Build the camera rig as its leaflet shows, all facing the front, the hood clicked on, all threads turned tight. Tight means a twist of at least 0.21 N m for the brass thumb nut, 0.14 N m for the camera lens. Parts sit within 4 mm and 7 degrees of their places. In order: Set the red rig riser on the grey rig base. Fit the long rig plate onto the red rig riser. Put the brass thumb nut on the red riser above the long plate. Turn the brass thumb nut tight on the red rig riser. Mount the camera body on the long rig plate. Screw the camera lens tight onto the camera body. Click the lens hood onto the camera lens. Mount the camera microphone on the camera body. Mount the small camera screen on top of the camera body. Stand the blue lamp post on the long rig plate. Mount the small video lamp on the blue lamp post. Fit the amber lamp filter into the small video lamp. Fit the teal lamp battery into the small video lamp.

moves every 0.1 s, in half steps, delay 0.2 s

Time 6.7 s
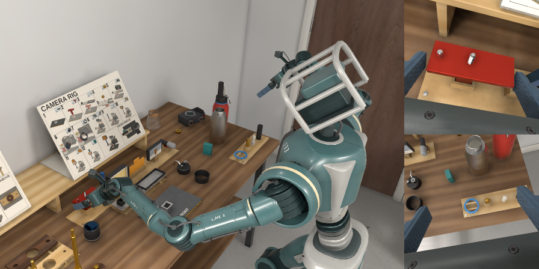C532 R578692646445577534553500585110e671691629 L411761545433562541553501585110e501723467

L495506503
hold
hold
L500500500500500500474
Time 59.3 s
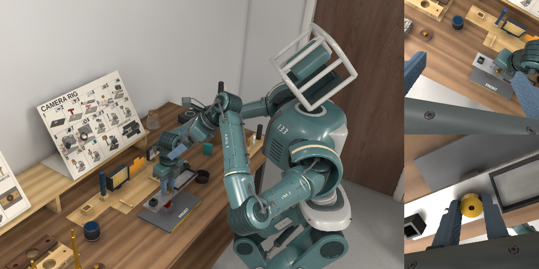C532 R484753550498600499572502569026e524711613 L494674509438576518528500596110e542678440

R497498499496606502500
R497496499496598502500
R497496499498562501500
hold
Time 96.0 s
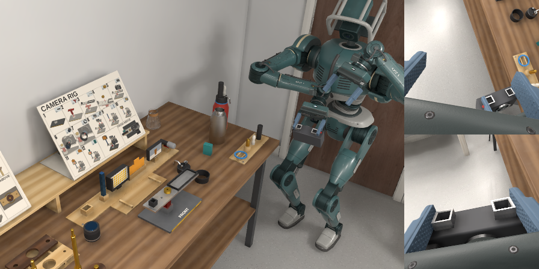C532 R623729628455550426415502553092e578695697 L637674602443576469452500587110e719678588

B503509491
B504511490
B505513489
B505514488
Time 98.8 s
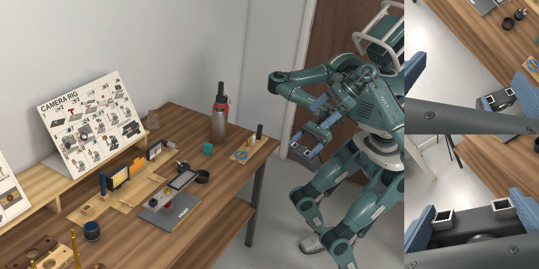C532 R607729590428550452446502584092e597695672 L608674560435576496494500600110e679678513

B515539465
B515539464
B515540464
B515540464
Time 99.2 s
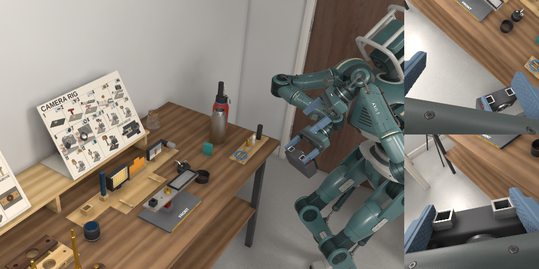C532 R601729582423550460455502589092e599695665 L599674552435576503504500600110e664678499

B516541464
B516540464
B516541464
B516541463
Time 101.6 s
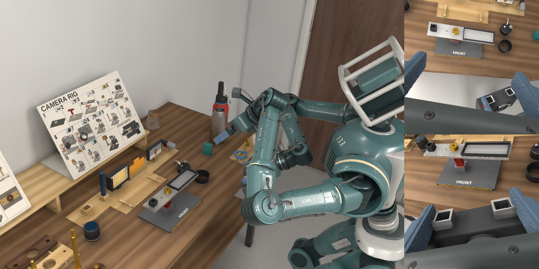C532 R550729552415550514518502598092e599695619 L531674529450576541563500577110e551678447

B512532471
B512532472
B511531473
B511530474
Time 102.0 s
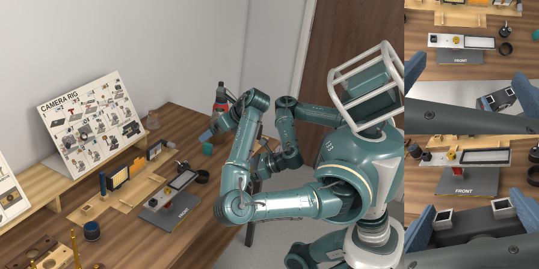C532 R543729551416550521526502597092e596695613 L522674530454576545569500572110e533678446

B511528475
B510527475
B509526476
B509525478
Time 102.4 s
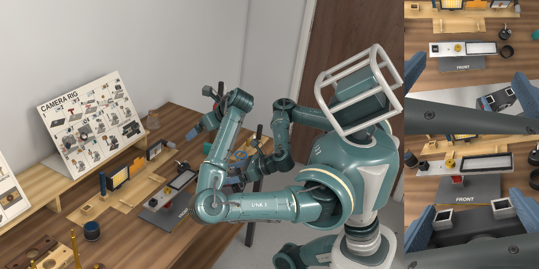C532 R535729550418550529534502594092e593695608 L512674531458576549575500566110e517678446

B509524479
B509522480
B508521481
B507520482
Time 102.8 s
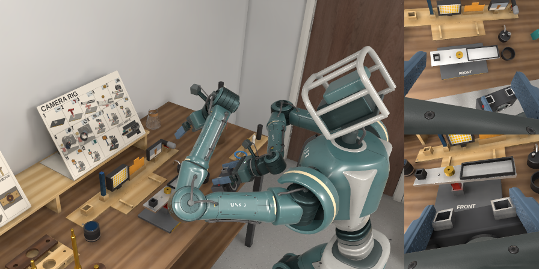C532 R529729550420550533540502592092e591695604 L505674532461576551579500561110e503678448

B507519483
B506518484
B506516486
B505515487
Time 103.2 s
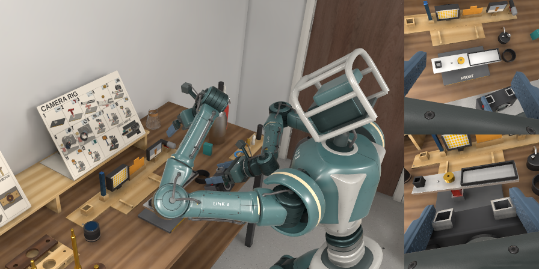C532 R524729550422550538545502589092e589695600 L498674534464576554583500556110e493678450

B505513488
B504512489
B504511491
B503509492
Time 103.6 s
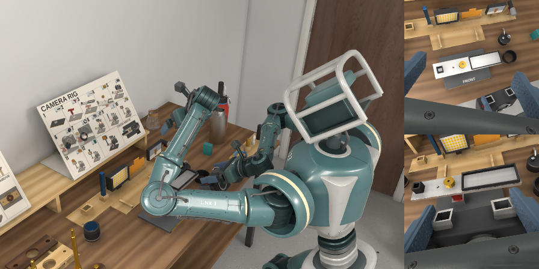C532 R520729550424550541549502587092e587695598 L494674535466576555585500553110e485678451

B503507493
B502506494
B502505496
B501504497
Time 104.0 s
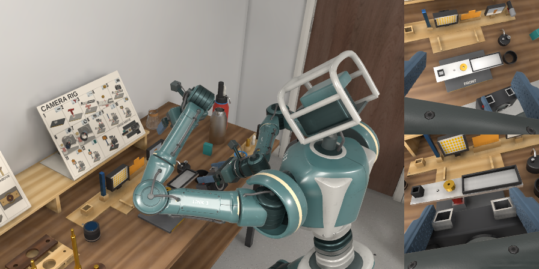C532 R518729551425550543551502586092e586695597 L492674536467576556586500551110e480678453

hold
hold
hold
hold
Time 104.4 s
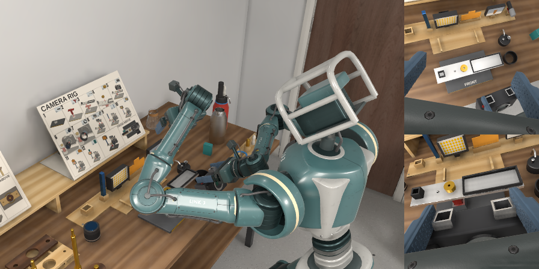C532 R517729551425550544551502586092e585695596 L491674536468576556587500550110e478678453

hold
R500498512
R497498524500502500500
R493498538500504500500
R492500548500506500500
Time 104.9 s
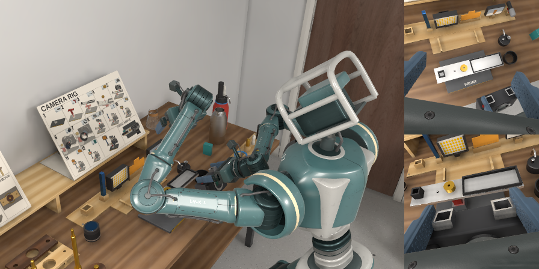C532 R517729551425550543551502586092e586695597 L491674536468576556587500550110e478678453

R492500543
R494498531500502500500
R499498514500502500500
R502498504
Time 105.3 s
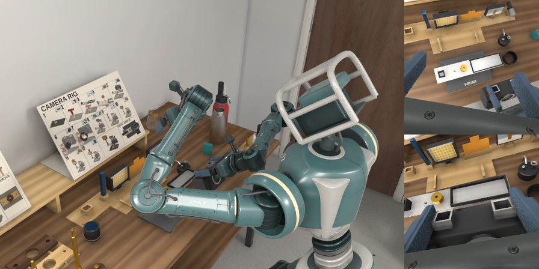C532 R516730560427550546554502584092e591694601 L491674536468576556587500550110e478678453

hold
hold
R493498504502500504500
R482498510506500511500
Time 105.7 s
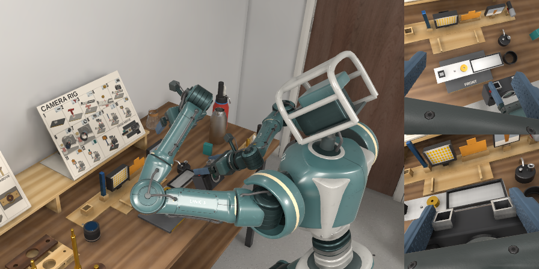C532 R515730563427550547555502584092e592694602 L491674536468576556587500550110e478678453

R468498520510500519500
R456498528516502525500
R450498534521502530500
R448498535522500531500
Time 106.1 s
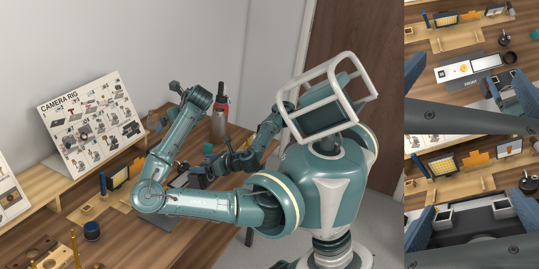C532 R510730566422539550555502584092e592695601 L491674536468576556587500550110e478678453

R452498533519500531500
R458498527517502527500
R469500519513500520500
R482504510507500512500
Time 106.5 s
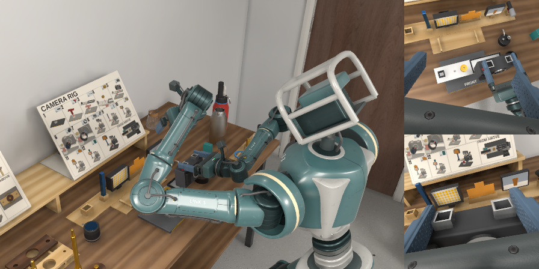C532 R500730574417513554555501584092e590699599 L491674536468576556587500550110e478678453

R493508504503500505500
R500510500
R502512499
R500514500
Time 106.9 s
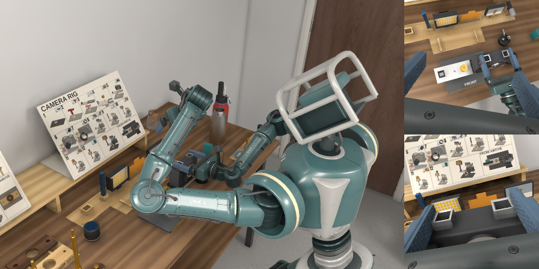C532 R496731576417504555555501584092e588702597 L491674536468576556587500550110e478678453

R499516498
R502506499
hold
hold
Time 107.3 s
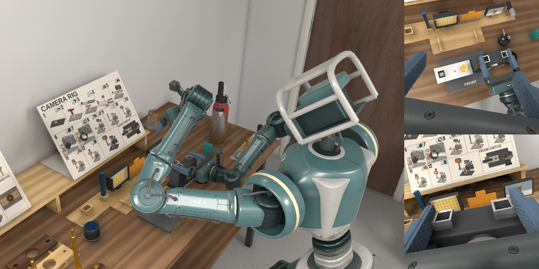C532 R496734576417503555555501584092e588703597 L491674536468576556587500550110e478678453

hold
R499506498502500499515 L491512496497494495475
R501506497 L478526494495484487500
R504502495 L459548488491472475500e501506481
R513500491499500498500 L444568480486460466500e502508474
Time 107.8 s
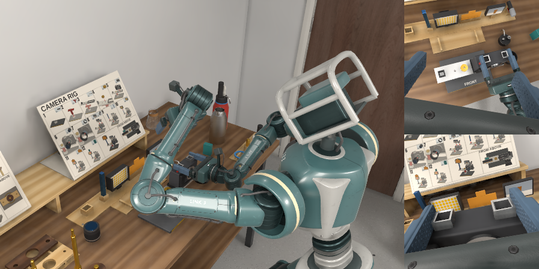C532 R496734576416503555555501584096e588704597 L491675536468577555586499551110e478678453

R528496485e503494505 L433582473483450461500e499516478
R543494483499502498500e507492510 L427590471483444459500
R558488489495502491500 L425592475485442460500
R568480504490502482500 L423592476487440464500
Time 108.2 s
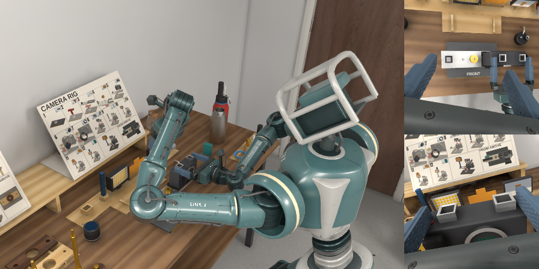C532 R498734574416503555555501584107e589703597 L481686533473587542570488570085e478681449

R574472532487500473500 L426592477487440468500
R578466556483500464500 L426592477488440470500
R580462568480500459500 L424590478489440472500
R582460571479500457500 L422590478489438476500
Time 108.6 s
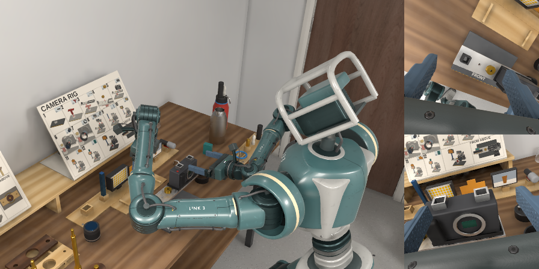C532 R514730575418517555556500583107e597698604 L462709527488597520523483596085e478687448

R586460574480498459500 L422590478490438481500
R589458572479498461500 L422590481491440487500
R590458569479498466500 L421588479491440491500
R587460564481496469500 L422586481491442496500e501516543
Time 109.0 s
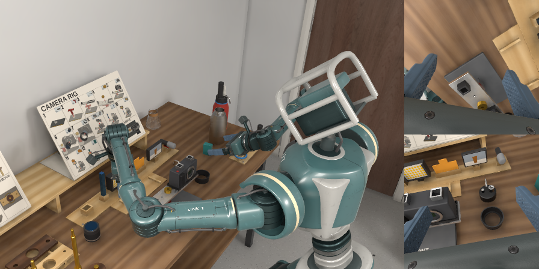C532 R532722589428549549555496584107e623682615 L446729522500600509475491596085e478693452

R582464558482496476500 L427582483491446500500
R572470549484496479500 L435570485491452505500
R553480535488498486500 L452550487494464506500
R534486520493498492500 L471530493497478506500
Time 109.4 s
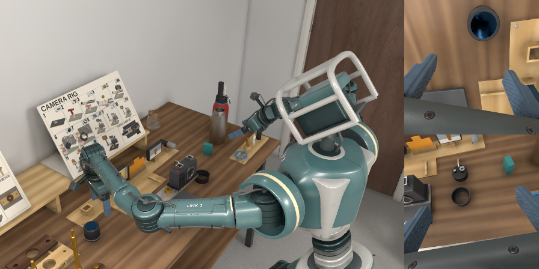C532 R551713603440570538552498586107e652674614 L429748518503600503436500577085e479697461

R516494509 L486514499
R505498504499500498500
L498500501500500500500
hold
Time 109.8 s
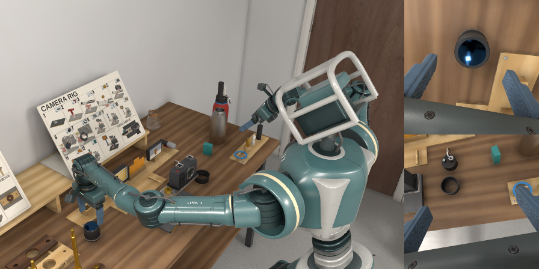C532 R559710608444576532550500587107e661675611 L423755516500600500423500564085e479699466

hold
L501498502
hold
L500502500
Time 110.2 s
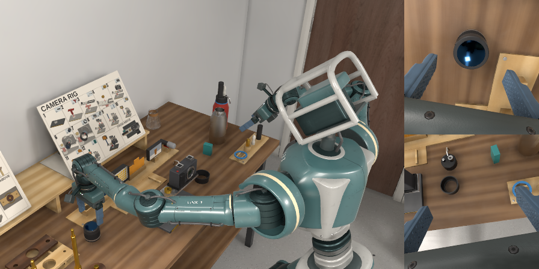C532 R559710608444577532550500587107e661675611 L422756516500600500423500564085e479699467

L499510498
L500522496
L501536493
L501546493
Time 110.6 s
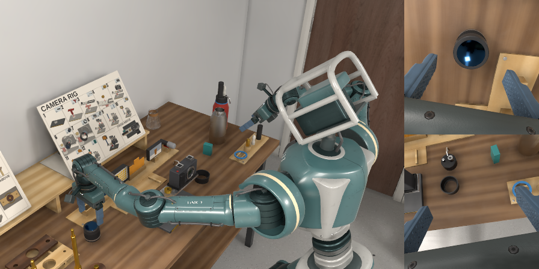C532 R559710608444577532550500587107e661674611 L422756516500600500423500564085e479700467

L500552496
L499550498
L500542500
L500528500
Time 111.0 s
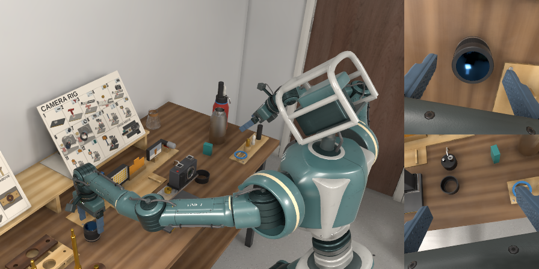C532 R559710608444577532550500587107e661675611 L422764514500600500423500564085e480704467

L500518500
L500508500
hold
hold
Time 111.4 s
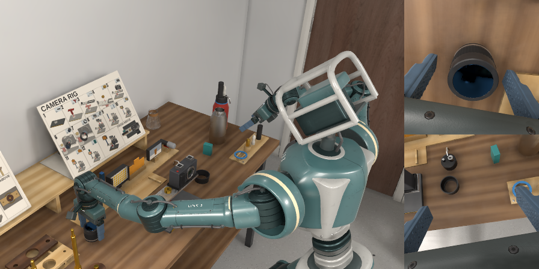C532 R559710608444577532550500587107e661675611 L422773514500600500423500564085e481706469

hold
L500500500500500500460
L500500500500500500460
L500500500500500500460
L500500500500500500463
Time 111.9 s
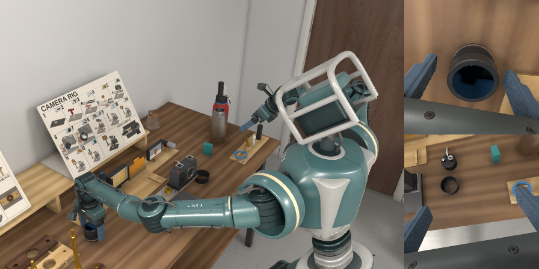C532 R559710608444577532550500587107e661675611 L422773514500600500423500564082e481707469

hold
hold
hold
hold
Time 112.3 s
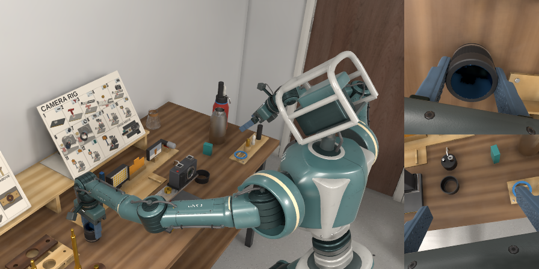C532 R559710608444577532550500587107e661675611 L422773514500600500423500564053e481707469

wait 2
L500494500
L500488500
L504472503500502500500
L512456505497508499500
L533442510492520498500
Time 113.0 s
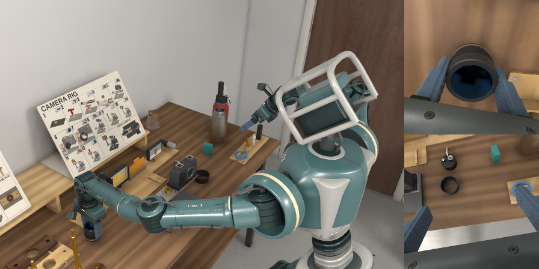C532 R559710608444577532550500587107e661675611 L422771514500600500423500564053e481706469

L558436519488534495500
L580430525484552495500
L591430530482568501500
L592432534486580508500
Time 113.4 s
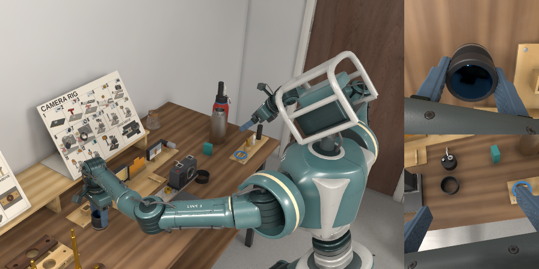C532 R559710608444577532550500587107e661675611 L431759517501600493437506577053e480703464

L586436537494584515500e496476475
L580442538498586522500e496476472
L575446541503588530500e497478477
L572452545502584538500
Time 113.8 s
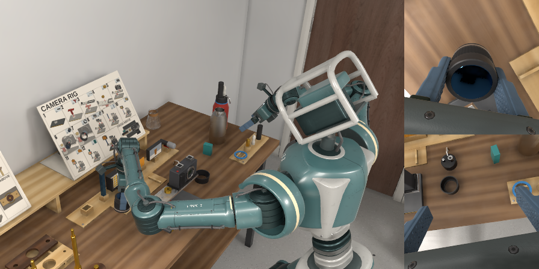C532 R559710608444577532550500587107e661674611 L450745524486598488489510599053e479699459

L573456547503580544500
R500500500 L575458550504576550500
L581460552505570556500
L590462556512560560500
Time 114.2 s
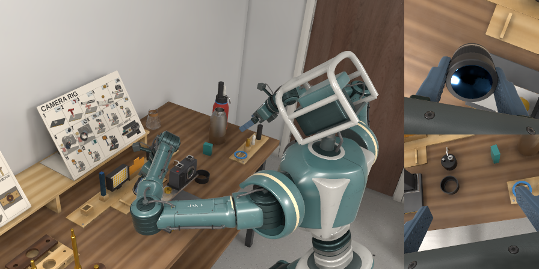C532 R559710608444577532550500587107e661675611 L466734534455589509545515588053e478695455

L599462560518552558500
L606466565525542550500
L608474569531530540500
L608490573534522525500
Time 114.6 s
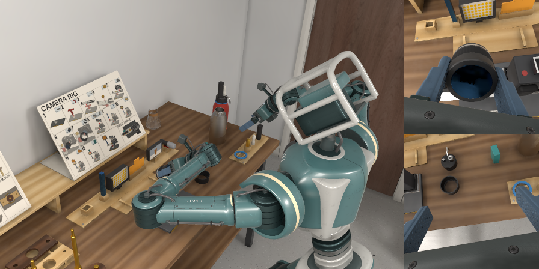C532 R559710608444577532550500587107e661675611 L483727544433565537567531567053e478695461

L607506576537514509500
L598524576537506493500
L593538579538502482500
L581550579542494473500
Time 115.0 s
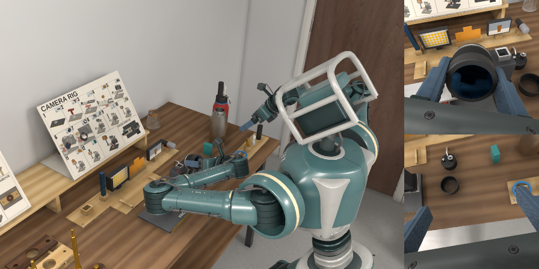C532 R559710608444577532550500587107e661675611 L510726562432537563573526563053e483702482

L573558576550488466500
L564558568561484462500
L556554556571482464500e574578528
L549544540574484469500e571568518
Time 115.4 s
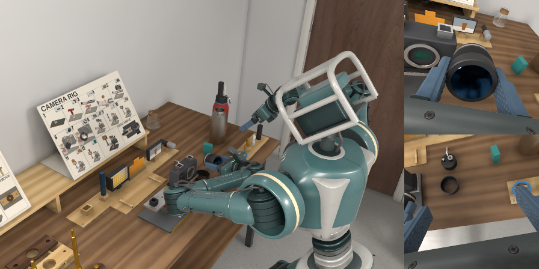C532 R559710608444577532550500587107e661675611 L527736578435528571570487570053e497718498

L543530524569488476500e563556511
L530518513551494486500
L519510506534496491500
L508504502516498496500
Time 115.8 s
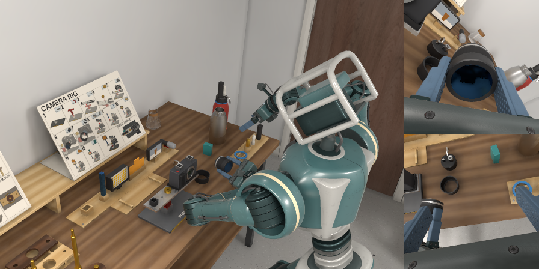C532 R559710608444577532550500587107e661674611 L538745586431505573556439557053e513733503

hold
hold
hold
B499501505
B495504519
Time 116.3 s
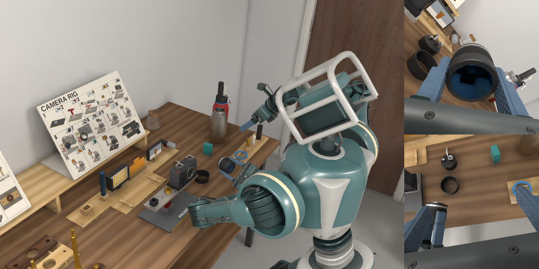C532 R559710608444577532550500587107e661675611 L540745586431499572554432551053e517736503

R499500498 B490508537
B486511551
B485512557
B486511554
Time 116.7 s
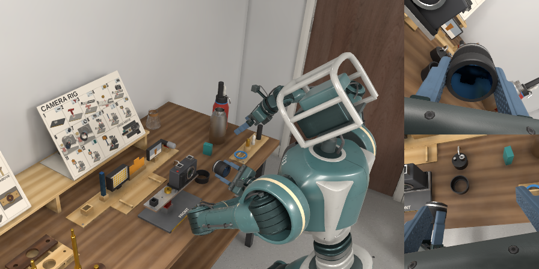C532 R551710601442577528543500590107e655675611 L533745578425499567550432555053e516736496

B489508541
B494505522
hold
L501500502
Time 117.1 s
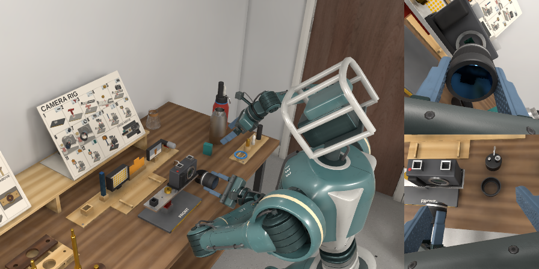C532 R536710584439577519530500595107e636675610 L522745559417499556541432561053e517736474

hold
hold
hold
R492506502500498509460
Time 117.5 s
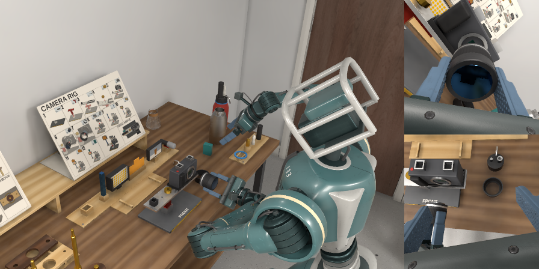C532 R536710584439577519530500595107e635675610 L522745559417499555541432561053e518736473

R481512503502494520500
R468520508506492536500
R459524509506488549500
R460520506505484554500
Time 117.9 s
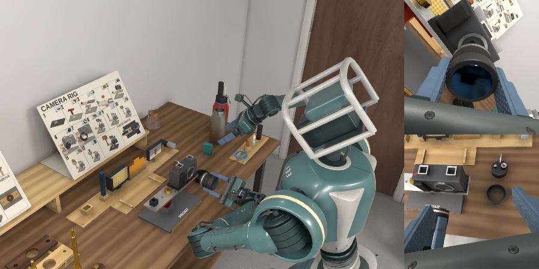C532 R533711585431570518527502596094e637677610 L522745559417499555541432561053e518736473

R462516505504484553500
R462516502505476547500
R463520499506466540500
R465526499512454530500
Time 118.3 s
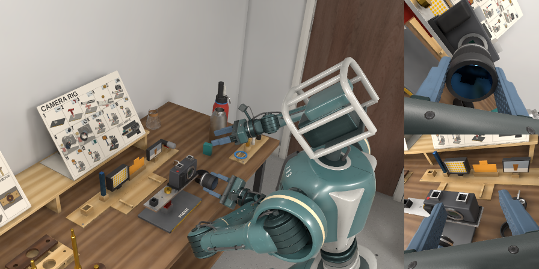C532 R525716587410542514518505598067e643686610 L522745559417499555541432561053e518736473

R464532497518440517500
R465530499521430505500e454508507
R469524501521426493500e431488510
R475526500525428475500
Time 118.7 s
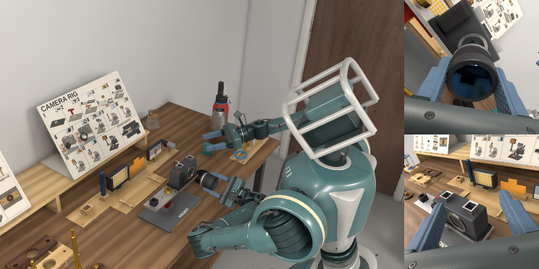C532 R517721587404521484483497599067e642694609 L522745559417499555541432561053e518736473

R479526503528434460500
R483524507532444451500
R487520509536456449500
R490510507534470459500
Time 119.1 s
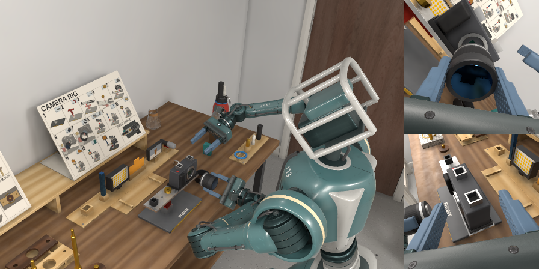C532 R510727588433546441431491571067e623688611 L522745559417499555541432561053e518736473

R496502505525482471500
R499500503513490486500
R501502502504496495500
R500502500
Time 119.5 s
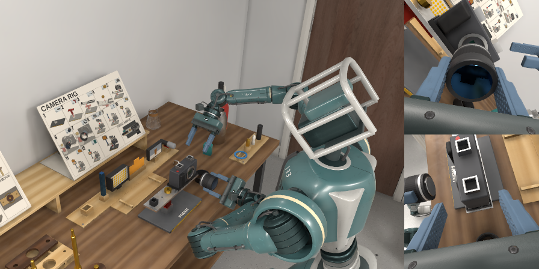C532 R509729589462573443416499555067e603678607 L522745559417499555541432561053e518736473

hold
hold
hold
R496504493
